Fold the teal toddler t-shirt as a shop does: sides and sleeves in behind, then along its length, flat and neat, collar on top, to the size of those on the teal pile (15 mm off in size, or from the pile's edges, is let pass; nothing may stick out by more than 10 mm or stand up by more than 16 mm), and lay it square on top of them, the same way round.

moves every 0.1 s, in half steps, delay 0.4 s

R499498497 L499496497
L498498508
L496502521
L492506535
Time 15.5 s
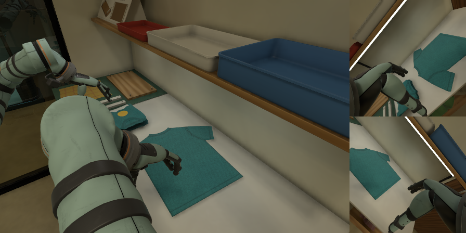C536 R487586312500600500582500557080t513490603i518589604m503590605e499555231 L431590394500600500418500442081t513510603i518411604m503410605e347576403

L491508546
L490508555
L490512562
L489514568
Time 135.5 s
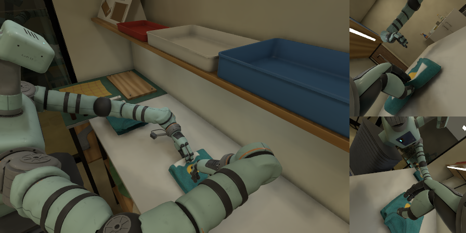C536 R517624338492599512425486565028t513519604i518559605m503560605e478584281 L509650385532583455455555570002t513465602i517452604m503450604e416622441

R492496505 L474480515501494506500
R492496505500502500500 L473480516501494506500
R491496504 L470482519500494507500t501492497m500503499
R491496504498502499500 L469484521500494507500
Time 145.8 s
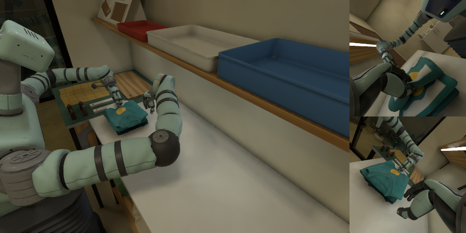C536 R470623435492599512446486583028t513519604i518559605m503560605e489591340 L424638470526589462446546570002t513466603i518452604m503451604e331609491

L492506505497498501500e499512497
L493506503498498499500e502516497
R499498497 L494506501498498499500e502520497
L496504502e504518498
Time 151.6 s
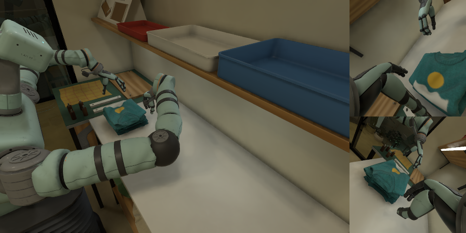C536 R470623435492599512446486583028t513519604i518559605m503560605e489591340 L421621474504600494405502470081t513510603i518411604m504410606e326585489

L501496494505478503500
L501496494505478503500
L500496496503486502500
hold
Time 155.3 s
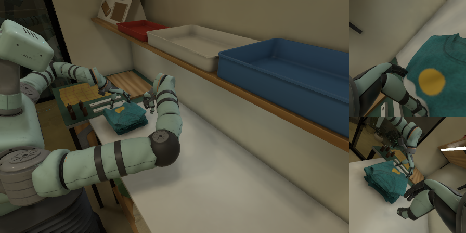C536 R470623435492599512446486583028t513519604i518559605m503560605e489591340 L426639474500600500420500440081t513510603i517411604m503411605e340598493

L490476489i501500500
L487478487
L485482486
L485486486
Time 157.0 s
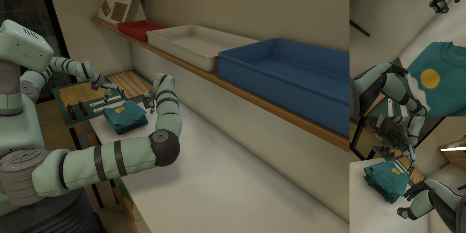C536 R470623435492599512446486583028t513519604i518559605m503560605e489591340 L421632470500600500423500437081t513510603i518411604m503410605e338592492

L498516496
L497514498
L498512499
L499510497
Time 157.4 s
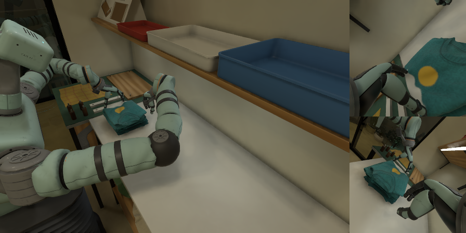C536 R470623435492599512446486583028t513519604i518559605m503560605e489591340 L420635469500600500426500433081t513510603i518411604m503410605e339593493

L499508497
L499506497
Lm501500500
hold
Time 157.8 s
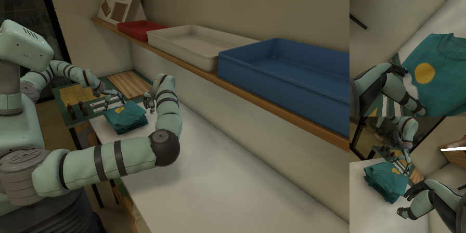C536 R470623435492599512446486583028t513519604i518559605m503560605e489591340 L420639469500600500426500433081t513510603i518411604m503410605e338595493

Li499500500m501501500
hold
hold
L498494499
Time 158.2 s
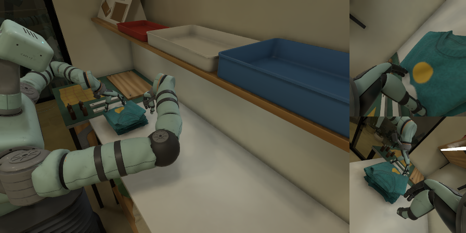C536 R470623435492599512446486583028t513519604i518559605m503560605e489591340 L420641469500600500426500433081t513511603i518411604m504410605e339596493

L498488499m500501501
L499482497
L501478498
L501476498m499500500
L500474500
L500472500
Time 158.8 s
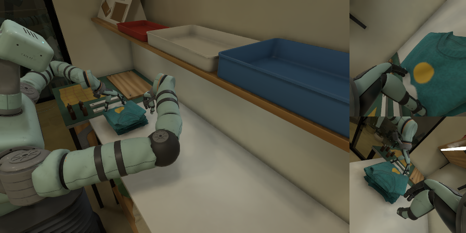C536 R470623435492599512446486583028t513519604i518559605m503560605e489591340 L420640469500600500426500433081t513511603i517411604m504411605e338596493

L503472502
L510472504
L513470506500502500500
L517472511500504500500
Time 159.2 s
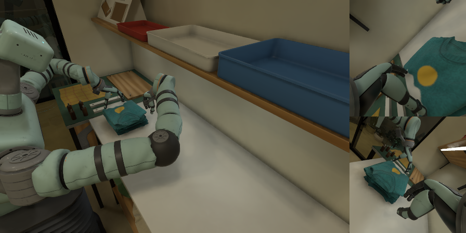C536 R470623435492599512446486583028t513519604i518559605m503560605e489591340 L420635469500600500426500433081t513510603i517411604m503411606e339593493

L519472514
L521474515500502500500
L523474516501504498500
L523478516501504498500
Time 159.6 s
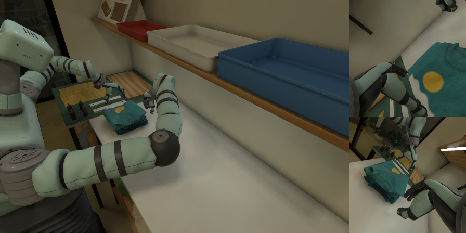C536 R470623435492599512446486583028t513519604i518559605m503560605e489591340 L423629471500600500425499434081t513510603i517411604m503411606e340591493

L521480515
L519482512500502500500
L516486508
L509490505501502498500
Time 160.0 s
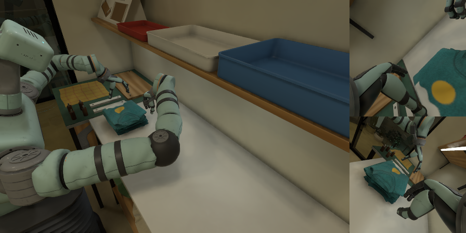C536 R470623435492599512446486583028t513519604i518559605m503560605e489591340 L429624476500600499423500436081t513510603i517411604m503411606e343591493

hold
hold
hold
hold
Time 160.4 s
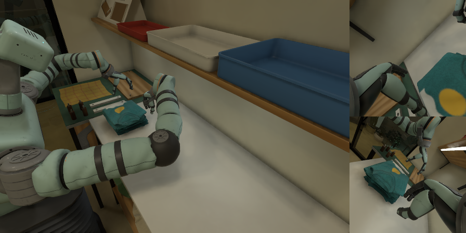C536 R470623435492599512446486583028t513519604i518559605m503560605e489591340 L432622478500600499423499437081t513510603i517411604m503411606e346591493

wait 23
L500498496
L501498487
L505498477
L507500469
L509502463
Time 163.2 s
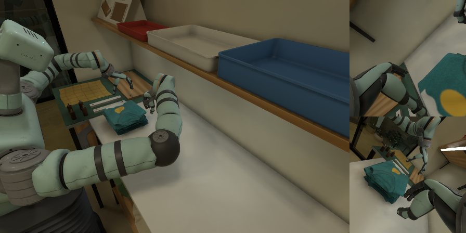C536 R470623435492599512446486583028t513519604i518559605m503560605e489591340 L432621478500600500422500437081t513510603i517411604m503411606e346591493

L509504459500498500500
L510506457
L511506452
L511506452
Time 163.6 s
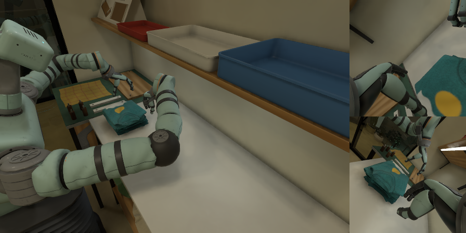C536 R470623435492599512446486583028t513519604i518559605m503560605e489591340 L433622473500600500422500437081t513510603i517411604m503411606e350592493

L509508454
L508510456
L508512460500498500500
L509512463
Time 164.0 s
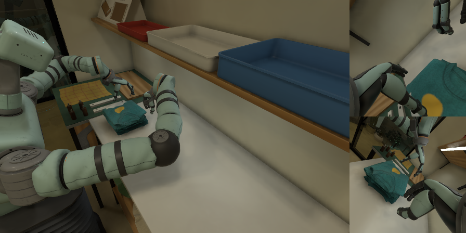C536 R470623435492599512446486583028t513519604i518559605m503560605e489591340 L436624465500600500423500436081t513510603i517411604m503411606e357592493

L506512468
L504514474e529520492
L502516478
L502516482
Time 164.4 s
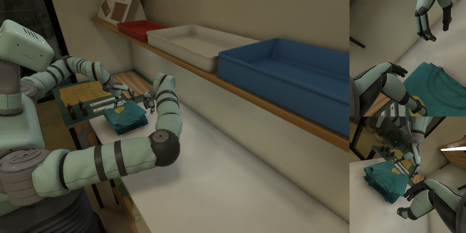C536 R470623435492599512446486583028t513519604i518559605m503560605e489591340 L438627455500600500424500435081t513510603i517411604m503411606e367592491

L501516484
L501516484
L501516487
L501516491
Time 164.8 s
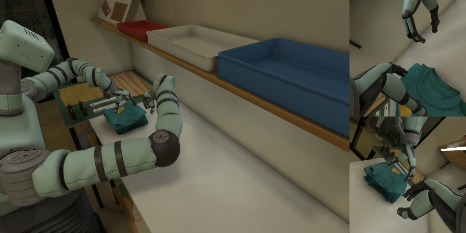C536 R470623435492599512446486583028t513519604i518559605m503560605e489591340 L439631450500600500424500435081t513510603i517411604m503411606e372595490

L500514493
L499512494
L498510496
L498508496
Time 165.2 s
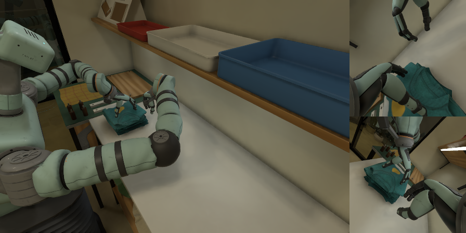C536 R470623435492599512446486583028t513519604i518559605m503560605e489591340 L440636447500600500424500435081t513510603i517411604m503411606e374598489

hold
L498498499
L498498499m501500500
hold
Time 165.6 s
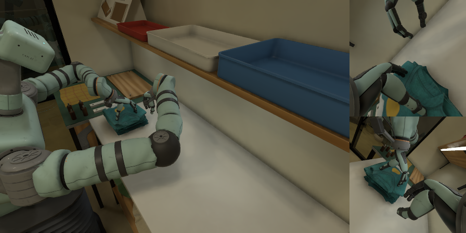C536 R470623435492599512446486583028t513519604i518559605m503560605e489591340 L440639446500600500424500435081t513510603i517411604m503411606e374600489

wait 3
Lm500500499
L499498497
hold
L498498496m500499500
hold
L497498493
L498498492
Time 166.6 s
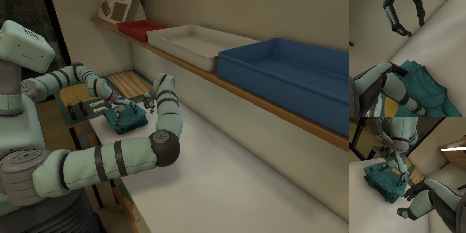C536 R470623435492599512446486583028t513519604i518559605m503560605e489591340 L440640446500600500424500436081t513510603i517411604m504411605e374600489

L499496490
L499496490
L497496489m500501501
L497498489
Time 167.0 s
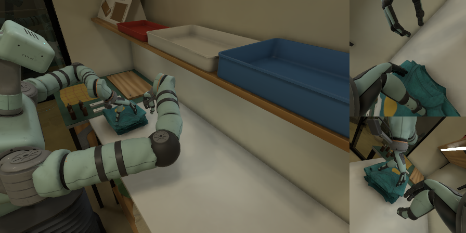C536 R470623435492599512446486583028t513519604i518559605m503560605e489591340 L440640446500600500424500436081t513510603i517411604m504410605e375600489

L498498492m500501500
hold
hold
hold
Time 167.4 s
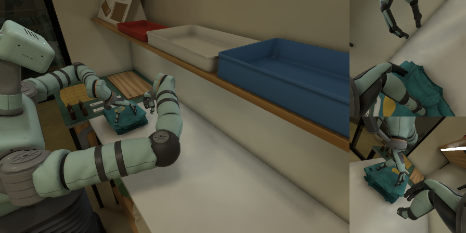C536 R470623435492599512446486583028t513519604i518559605m503560605e489591340 L440640444500600500424500436081t513510603i517411604m504410605e376600488

L498500499
hold
L498500496
L498500496
L499500494
L499498494m500501501
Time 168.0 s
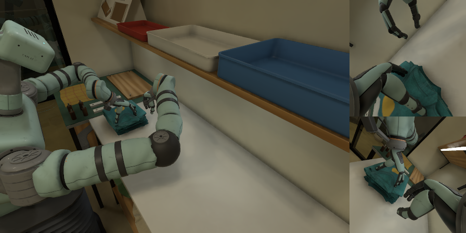C536 R470623435492599512446486583028t513519604i518559605m503560605e489591340 L440640443500600500424500436081t513510603i517411604m504410605e377600488

L500496493
L498498492
L498498492
L498496492
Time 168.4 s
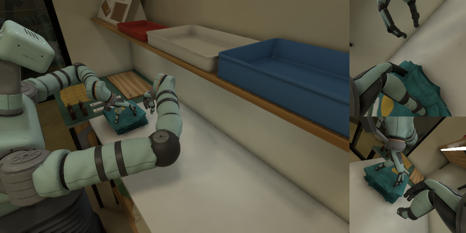C536 R470623435492599512446486583028t513519604i518559605m503560605e489591340 L440641443500600500424500435081t513510603i517411604m503410605e377600488

L498498492
L499498494m500502500
hold
Lt500501500m501502500
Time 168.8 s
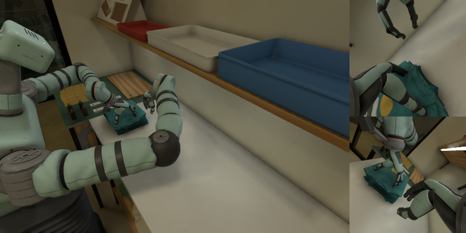C536 R470623435492599512446486583028t513519604i518559605m503560605e489591340 L440640442500600500424500435081t513510603i517411604m503409605e378600487

Lm501502500
hold
hold
L499500497
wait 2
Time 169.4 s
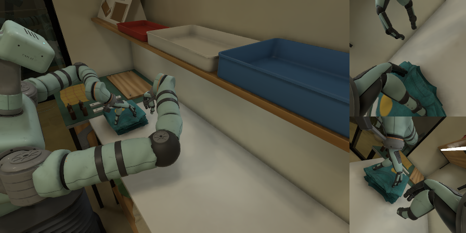C536 R470623435492599512446486583028t513519604i518559605m503560605e489591340 L440640441500600500424500436081t513511603i517411604m504411605e379599487

L499500497
L500500496t501500500
hold
L500498493t501499500i501500500
L501498491m501501501
L502498492
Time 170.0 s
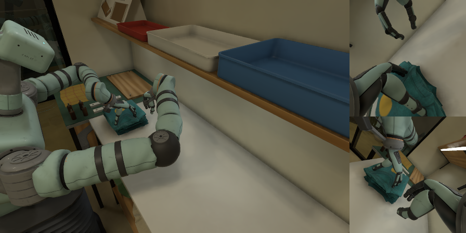C536 R470623435492599512446486583028t513519604i518559605m503560605e489591340 L440641441500600500424500435081t512511603i517411604m503411605e379600487

L501498494
L501498494
hold
hold
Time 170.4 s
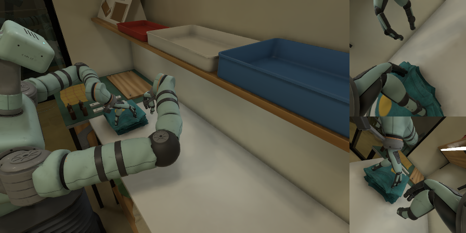C536 R470623435492599512446486583028t513519604i518559605m503560605e489591340 L440641440500600500424500435081t513510603i518411604m503411605e380599486

hold
Lt500499500m501500500
hold
L499494497t500498500
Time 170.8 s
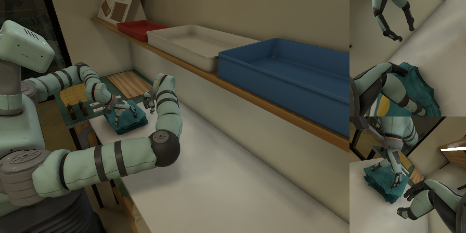C536 R470623435492599512446486583028t513519604i518559605m503560605e489591340 L441641440500600500424500435081t513510603i518411604m504411606e381599486

L499490497t501498500
L499488497t500499501
L498486499t500502500
L497484498m499500500
L497482498
L498478499
L498476499
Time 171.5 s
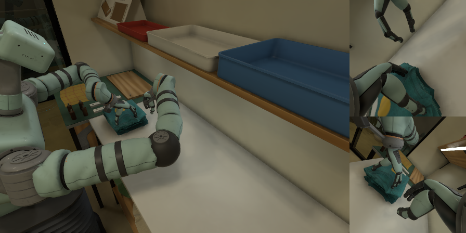C536 R470623435492599512446486583028t513519604i518559605m503560605e489591340 L441639439500600500424500435081t513509603i518411604m504411606e381598486

L497474501
L493472507
L487468518e479492508
L480466525e466494514
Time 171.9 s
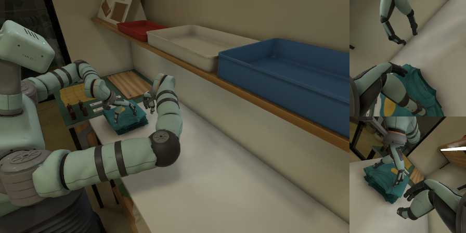C536 R470623435492599512446486583028t513519604i518559605m503560605e489591340 L441636439500600500424500436081t513510603i518411604m503411606e381594486

L476464532e457490516
L475466536e453490516
L475470536e451494514
L476474535
